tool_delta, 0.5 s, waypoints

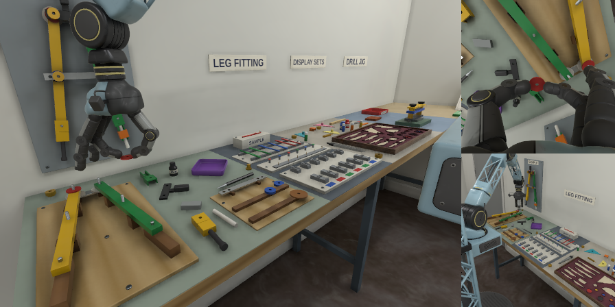R -258 184 540, 0 100 0, -100 0 -2, 21, tips 0 -25 158, 30 95 176, 0 19 160, -30 94 177. Camera 297, -1 33 95, 100 4 0

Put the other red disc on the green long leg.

R487584509499500487485t500506497i500500500m500492496r500500500
